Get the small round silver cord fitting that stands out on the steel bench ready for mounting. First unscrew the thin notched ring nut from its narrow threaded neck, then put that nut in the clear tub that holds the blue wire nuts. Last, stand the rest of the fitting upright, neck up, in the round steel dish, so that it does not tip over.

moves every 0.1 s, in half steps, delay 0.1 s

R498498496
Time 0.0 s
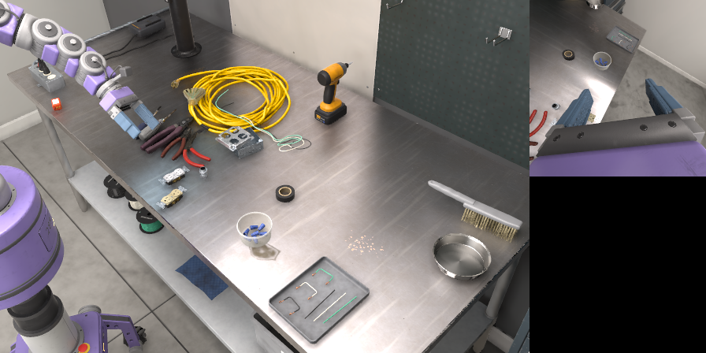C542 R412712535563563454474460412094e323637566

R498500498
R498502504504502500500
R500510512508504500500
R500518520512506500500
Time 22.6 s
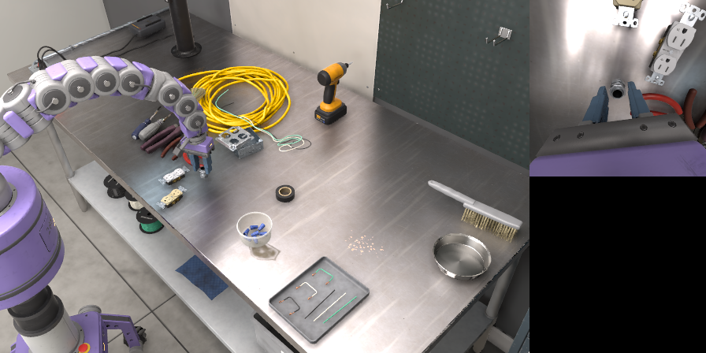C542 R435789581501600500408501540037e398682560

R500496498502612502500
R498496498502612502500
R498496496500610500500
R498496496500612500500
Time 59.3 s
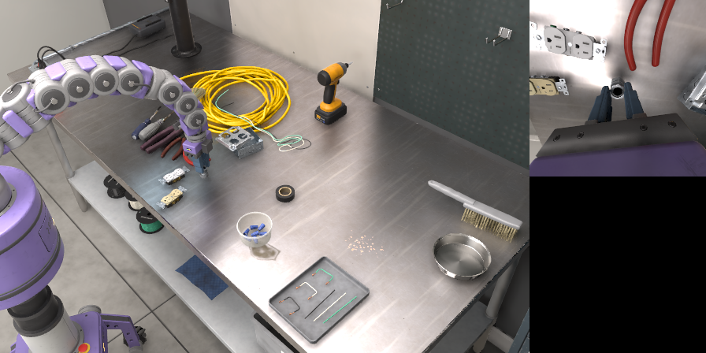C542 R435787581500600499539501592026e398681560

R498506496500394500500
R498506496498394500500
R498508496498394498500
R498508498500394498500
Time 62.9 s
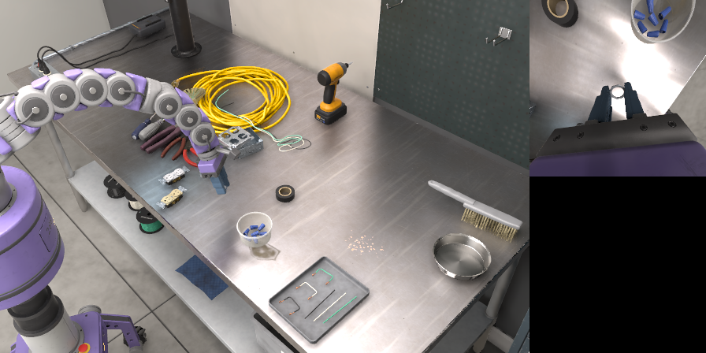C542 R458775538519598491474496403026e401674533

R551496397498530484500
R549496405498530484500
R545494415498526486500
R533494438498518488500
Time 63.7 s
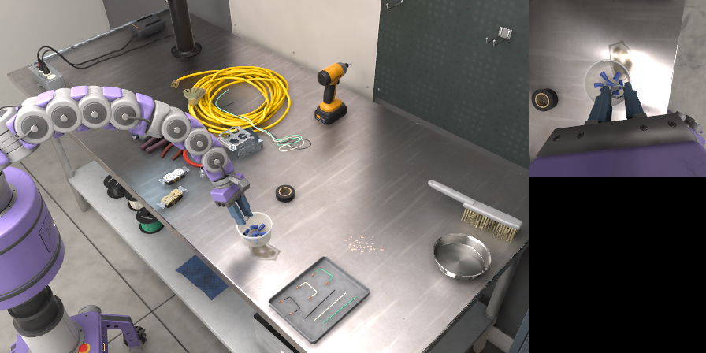C542 R474775507531593480444500417026e407678515

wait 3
R496498502
R496498504
hold
hold
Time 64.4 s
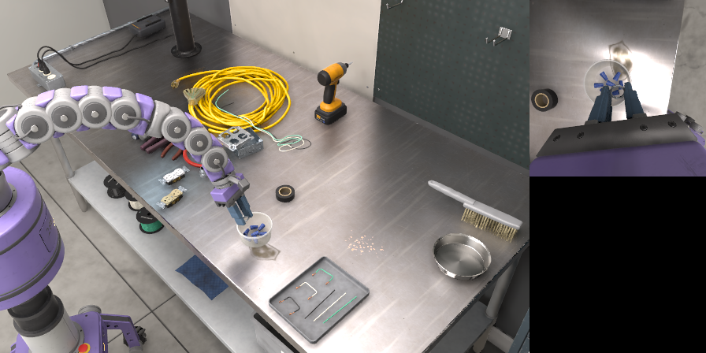C542 R474775508531593480444500417026e407678516

R498498500
R500500500
R508518506500502500500
R518538510
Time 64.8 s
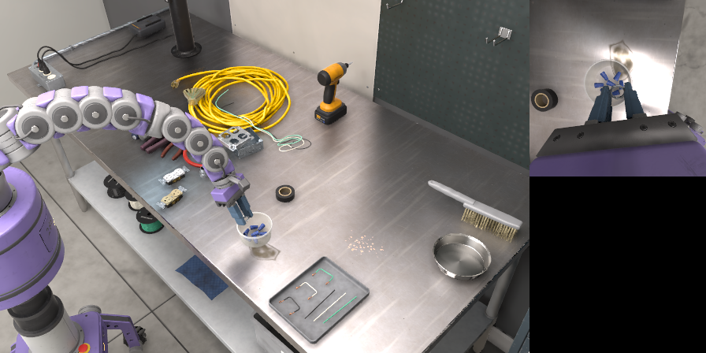C542 R474775508531593479444500417026e407678516

R524548514500500498500
R522544512
R512536504498502498500
R510524498
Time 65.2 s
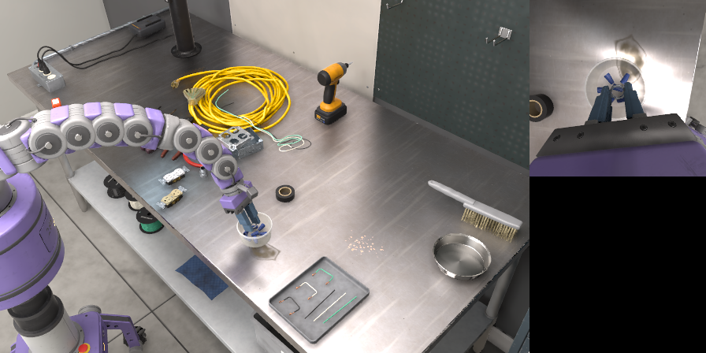C542 R479786510531593479444500417026e411690515

R506522496
R504518496
R504508498
hold
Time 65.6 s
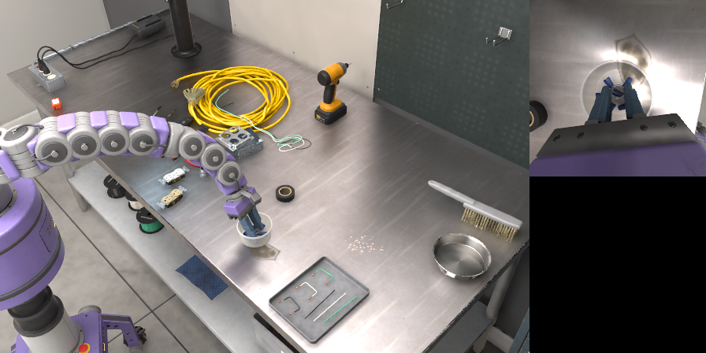C542 R480791510531593478443499418026e413696514

hold
hold
R498496500
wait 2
R498494500
hold
R498496500
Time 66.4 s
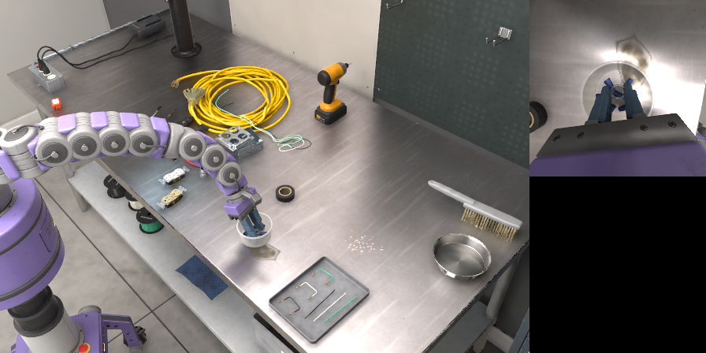C542 R481791509531593478443500418026e413696514

hold
hold
R498496500500498500510
R498496500500500500506
hold
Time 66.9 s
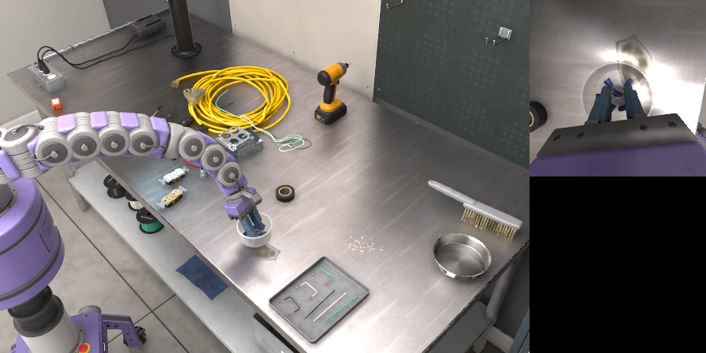C542 R481791509531593478444500417031e413696514

hold
R494484504
R486462508
R474444522500496496500
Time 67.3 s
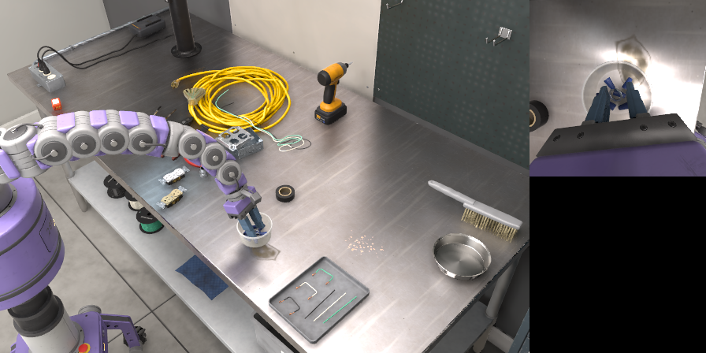C542 R480790510531593478443500418032e413695514

R460436542498494494500
R455438563494492488500
R447450577492488484500
R443466583492486482500
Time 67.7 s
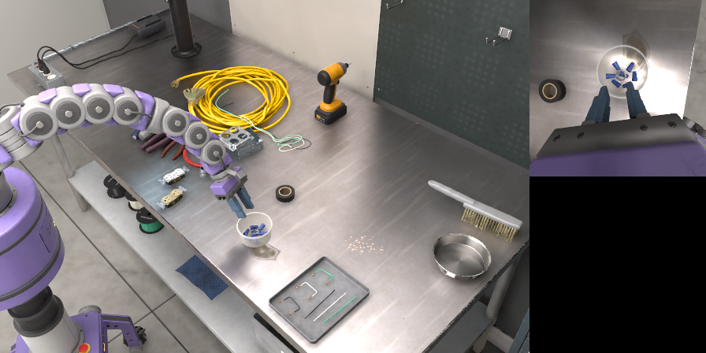C542 R472776519539589477447501415032e405681524

R441476585492488482500
R441488585490488482504
R441498587492488482500e419516595
R439506585492490482507e421526591
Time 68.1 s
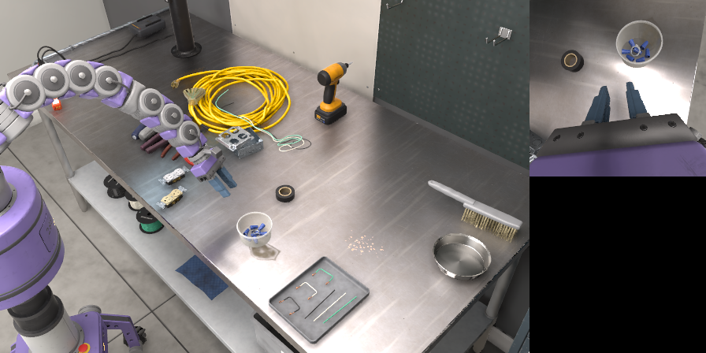C542 R462772535552582476455502411032e387677546

R439508585494490484500e421530581
R439510583494488484500e421534575
R439510581492488484500e425536571
R441508583492490484505e433532569
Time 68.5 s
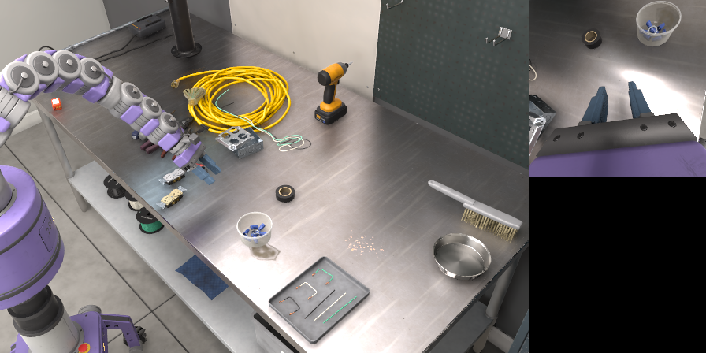C542 R448774556566572477465502406039e369683565

R443508583494490484500e435528563
R443508579494490484500e439528559
R447506573494492484500e447528551
R457504558496494486503e460522542
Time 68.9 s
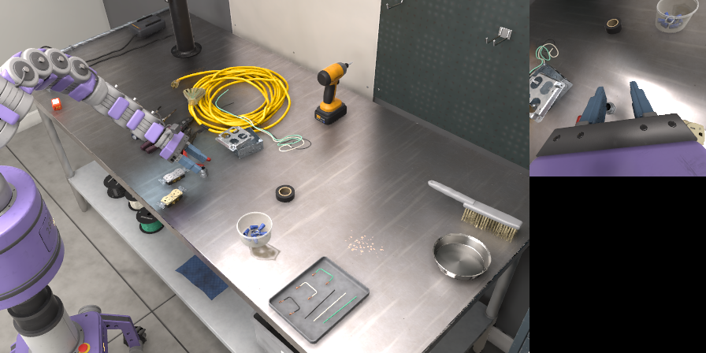C542 R436777574575562479473501404044e353689579

R470502540498494492500e476512528
R482500518498496496500e490508516
R492498504
hold
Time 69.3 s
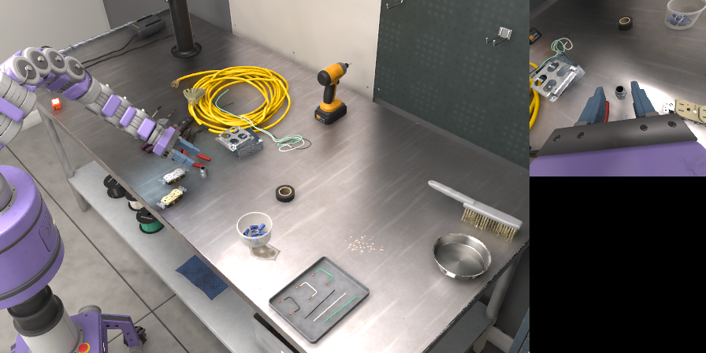C542 R430777582580557481477500403047e346692585

hold
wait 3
R500498496
hold
hold
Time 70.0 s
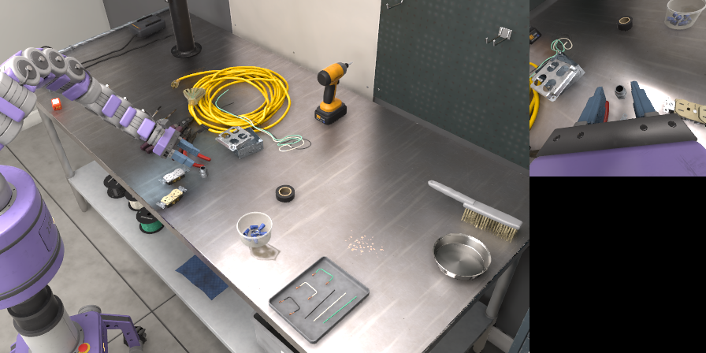C542 R431778582580557481476500403047e346692585

R498496496
hold
R500500496
R512516494
R524532492e548524491
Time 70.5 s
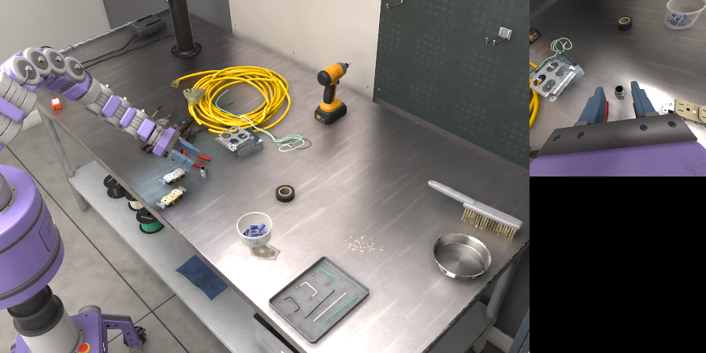C542 R431778582580557481476500403047e346693585

R528536490500500500500e556526493
R524532492e550526493
R520526494e540524492
R516516496e532520494
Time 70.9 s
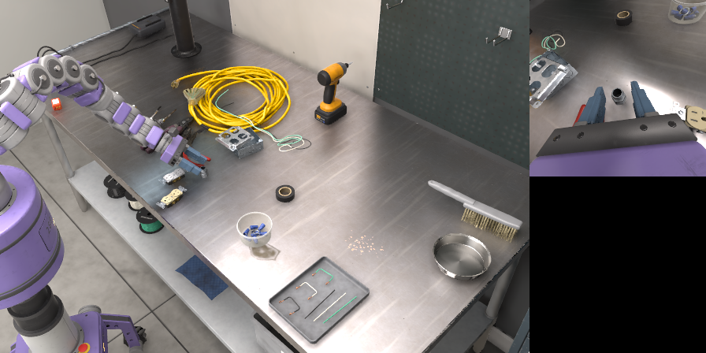C542 R436786580579557480476499403047e356698583

R508508496
hold
R498498498
R498498498500500500490
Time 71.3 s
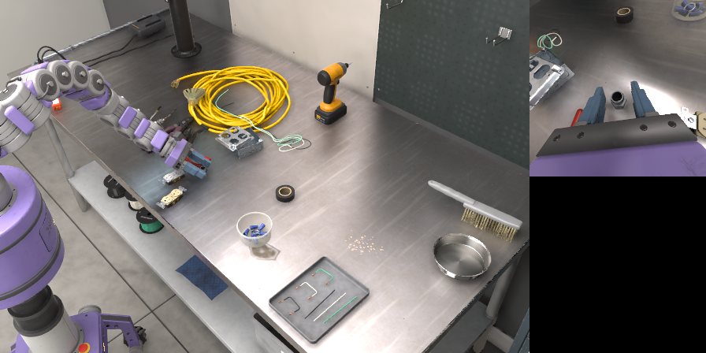C542 R439789580580557480476500403047e360700582

hold
hold
hold
R498496498500500500464
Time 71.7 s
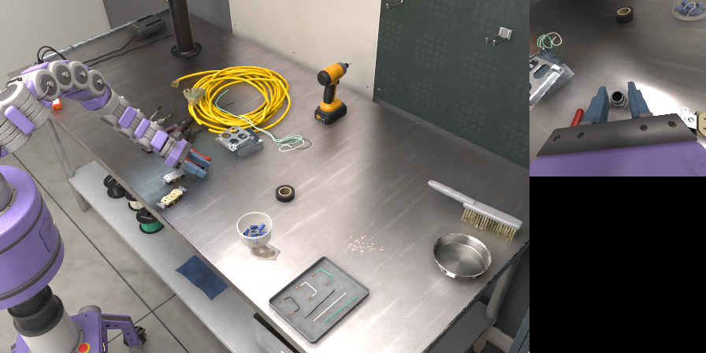C542 R439789580580557480476500403037e360700582

hold
hold
hold
hold
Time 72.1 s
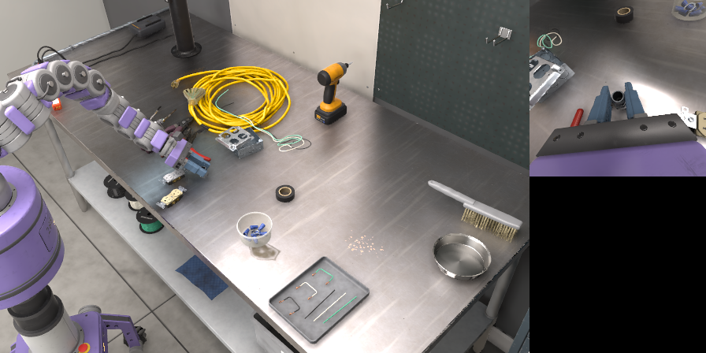C542 R438789580580557480476499403027e360700582

hold
R498474498
R500448498
R504424494
R514414490
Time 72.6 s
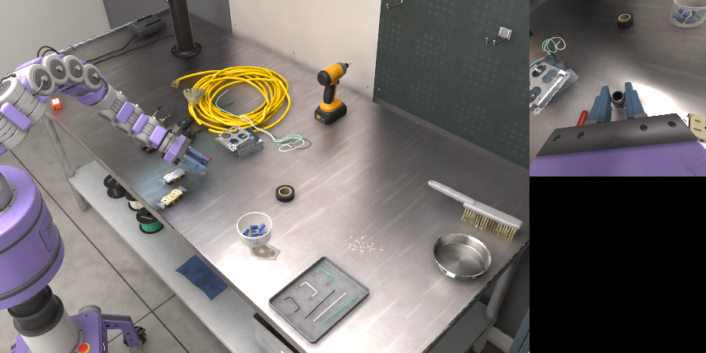C542 R438784580579557480476500403027e358696583

R536428476500498500500
R564446463500496500500
R581470453500494500500
R585486451500492498500
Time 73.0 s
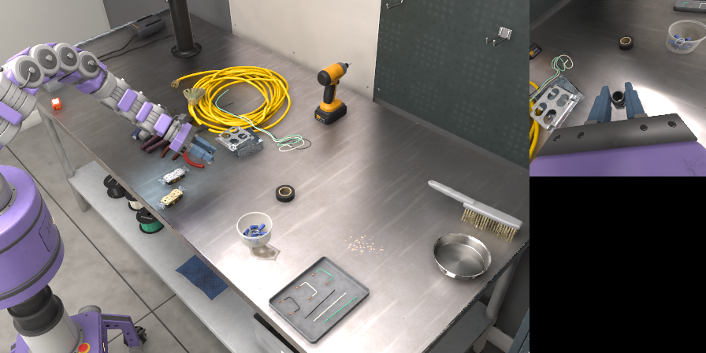C542 R446769575580558481478499403027e361684579

R585494449500492498500
R583494451502492500500
R577494455502494500500
R570492457500494498500
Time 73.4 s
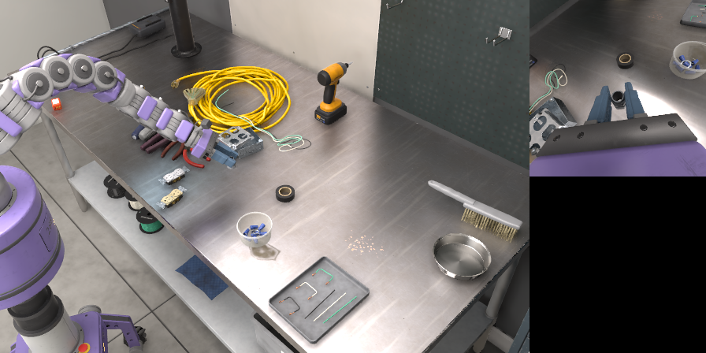C542 R467768564580558486483499401027e377685566

R554492469
R534494480502496498500
R514498488
R504498492
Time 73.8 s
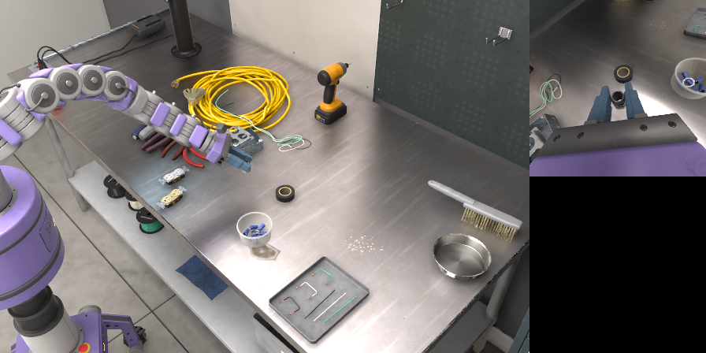C542 R477767559581557488486500401027e386686556

hold
hold
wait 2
R496496500
hold
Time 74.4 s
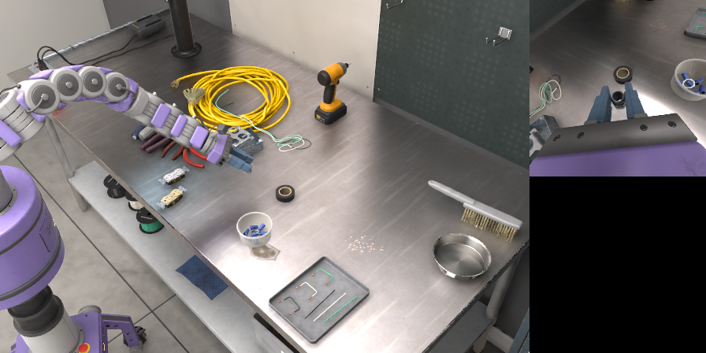C542 R478768559581557488486500401027e387686555

hold
hold
hold
B502497500
B506493500
